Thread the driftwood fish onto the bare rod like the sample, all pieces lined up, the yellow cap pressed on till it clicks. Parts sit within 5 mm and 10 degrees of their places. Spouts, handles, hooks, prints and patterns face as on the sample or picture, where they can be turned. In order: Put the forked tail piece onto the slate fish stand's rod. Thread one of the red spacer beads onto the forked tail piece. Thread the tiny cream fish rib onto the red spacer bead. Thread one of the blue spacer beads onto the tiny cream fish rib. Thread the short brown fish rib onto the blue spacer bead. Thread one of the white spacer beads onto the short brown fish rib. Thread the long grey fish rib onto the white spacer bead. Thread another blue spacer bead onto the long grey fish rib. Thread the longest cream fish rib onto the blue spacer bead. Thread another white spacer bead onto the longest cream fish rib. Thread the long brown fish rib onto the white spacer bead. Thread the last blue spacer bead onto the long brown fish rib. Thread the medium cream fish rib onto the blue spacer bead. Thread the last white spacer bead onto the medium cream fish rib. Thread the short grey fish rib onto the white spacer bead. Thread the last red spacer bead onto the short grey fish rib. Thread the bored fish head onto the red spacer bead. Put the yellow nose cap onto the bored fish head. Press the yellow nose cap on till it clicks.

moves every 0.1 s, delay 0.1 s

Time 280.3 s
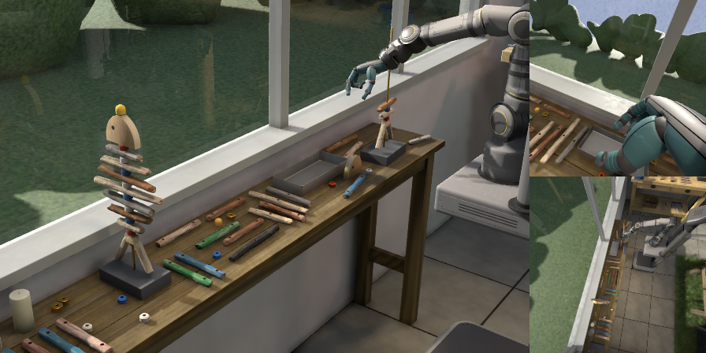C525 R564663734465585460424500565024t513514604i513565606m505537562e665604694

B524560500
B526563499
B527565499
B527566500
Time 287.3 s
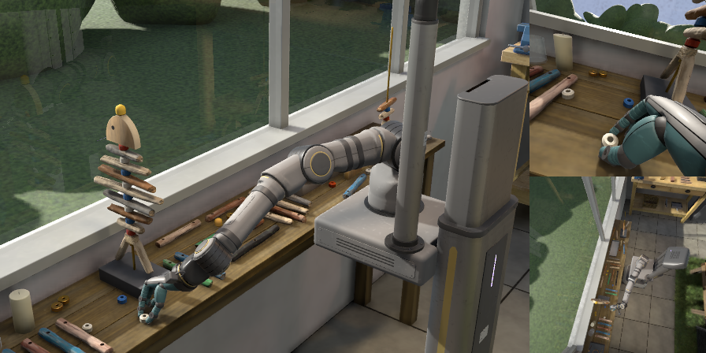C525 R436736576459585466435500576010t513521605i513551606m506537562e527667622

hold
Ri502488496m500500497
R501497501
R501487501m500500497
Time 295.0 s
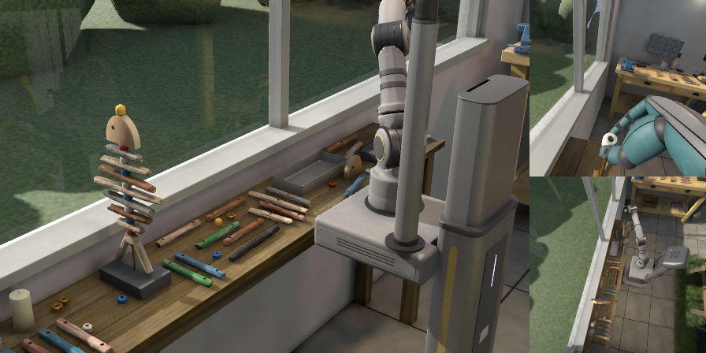C525 R602628800469585543581500558009t513522604i513551605m506537553e580613690

R500505500
R500505500
hold
hold
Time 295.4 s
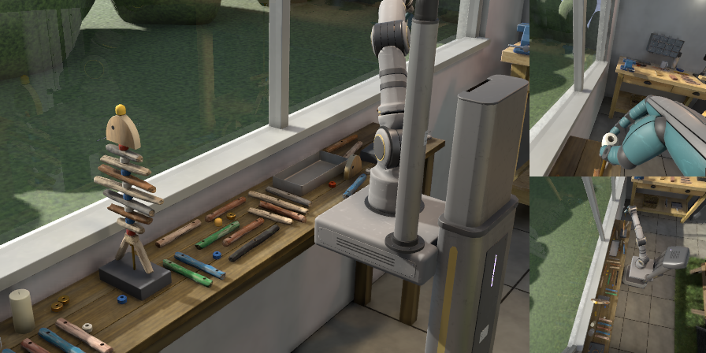C525 R602630800469585543581500558009t513522604i513551605m506537553e579613689

hold
R499509500
R499520501
R499536501
R500547500
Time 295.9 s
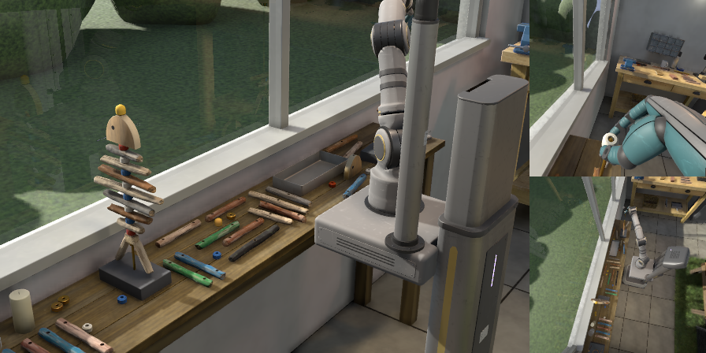C525 R602633800469585543581500558009t513522604i513551605m506537553e579612688

R500555500
R499558500
R499560500
R499560500
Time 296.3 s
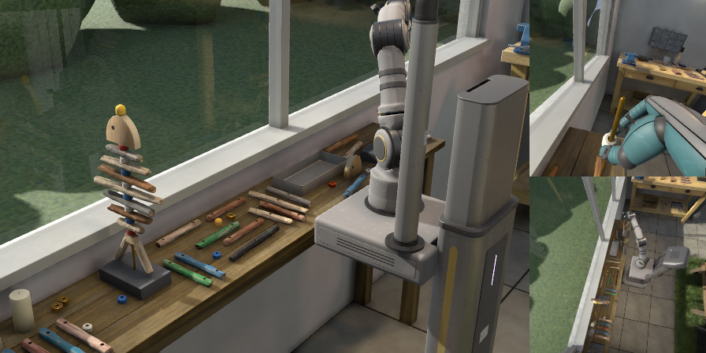C525 R602654800469585543581500558009t513522604i513551605m506537553e578612687

R500560500
R500558500
R500553500
R500546500
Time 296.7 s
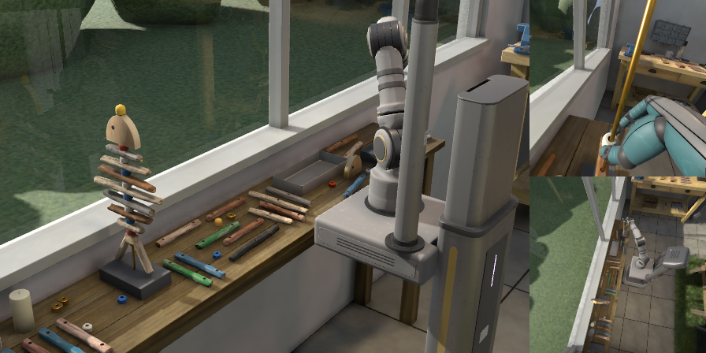C525 R602675800469585543581500558009t513522604i513551605m506537553e577614691

R500536500
R499526500
R499515500
hold
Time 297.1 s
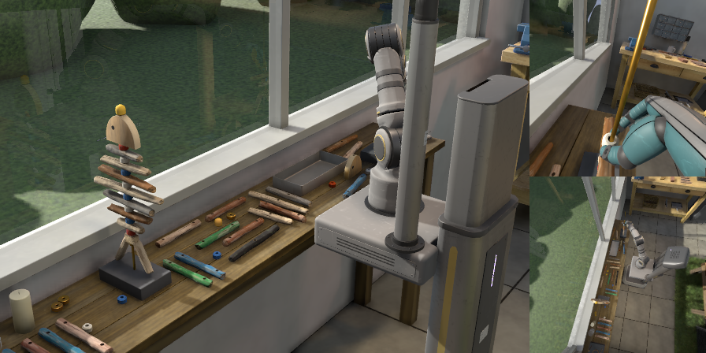C525 R601688800469585543581500558009t513522604i513551605m506537553e577616694

hold
hold
R500501500t500510498i501491498m500501500
R500502500t500503499i500497499m500501500
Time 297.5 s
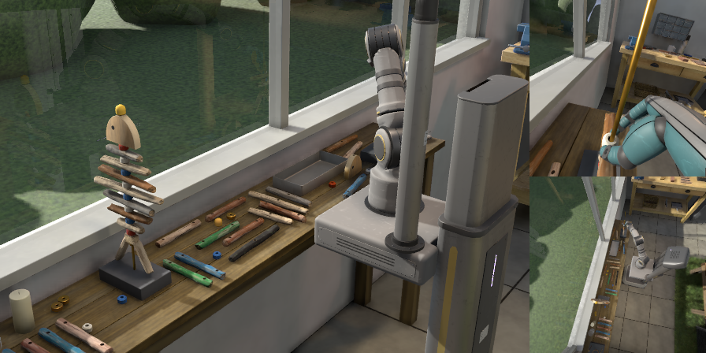C525 R601688800469585543581500558009t513523604i513551606m506537553e577617695

Rt500499500i500500499m500499500
Rt500498500i500501500m500499500
Rt500498500i500502500
R500499499t500498500i500503500
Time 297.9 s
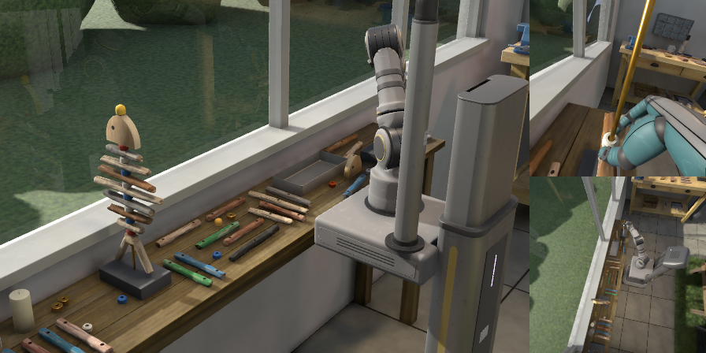C525 R602689800469585543581500558012t513520604i513552605m506537553e577617695

R504492495t500495500i500508500m500500502
R508484488t500495500i500510500m500500503
R508482478t500498500i500506500m500499506
R505488469t500501500m500499506
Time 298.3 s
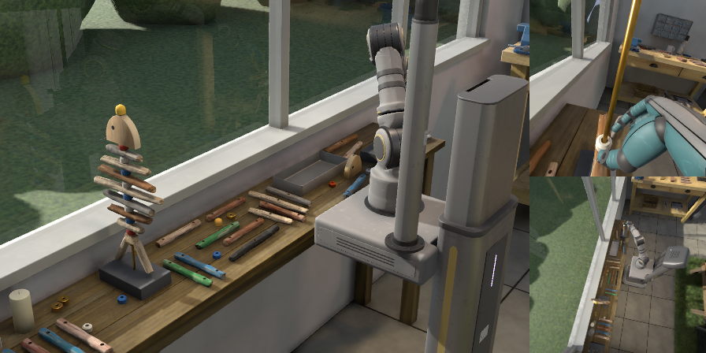C525 R603686797469585543581500558020t513516604i513561605m506537555e577615693

R495503463500498500500m499500505
R485518459m499501503
R475531459499497500500m500501502
R468536460499496500500
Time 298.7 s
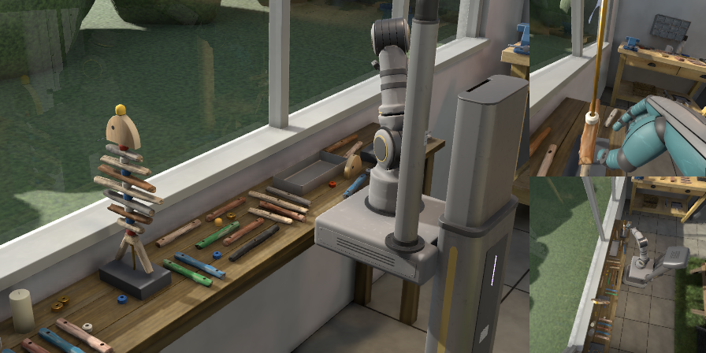C525 R601688784468585543580500560019t513517604i513562605m505536561e578610683

R463536464499496500500m500500501
R459533467500496500500
R454530470500496500500
R451527472500496500500
